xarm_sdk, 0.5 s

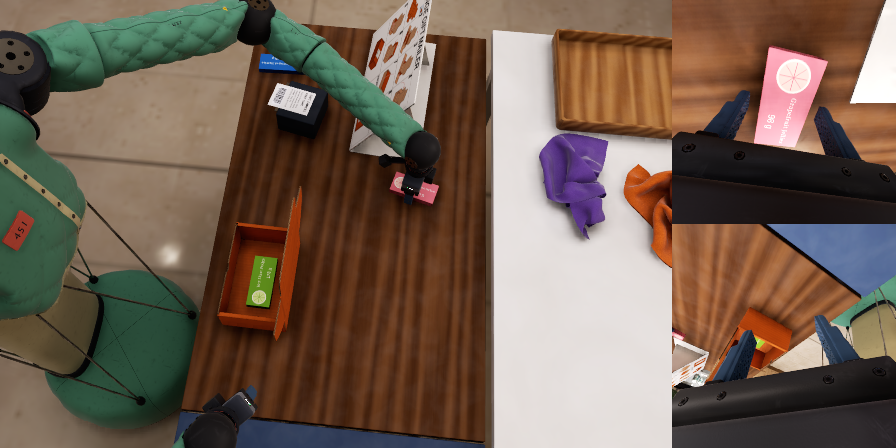R 552 -265 197, 1 42 -91, -71 -63 -30, 70. L 895 361 28, 2 8 -100, 26 96 9, 78. Base. Camera 766 -436 1480, -4 42 -91, 99 11 0
right.set_servo_cartesian([551.7, -264.9, 196.8, -161.7, 17.3, -42.9])
right.set_gripper_position(544)
left.set_servo_cartesian([894.7, 360.5, 28.1, 175.0, -0.1, 164.7])
left.set_gripper_position(600)
base.move(0.0, 0.0, 0.0)

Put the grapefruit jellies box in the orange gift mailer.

right.set_servo_cartesian([551.5, -265.0, 196.8, -161.7, 17.3, -42.9])
left.set_servo_cartesian([895.1, 361.3, 18.2, 174.9, 0.0, 164.7])
left.set_gripper_position(569)
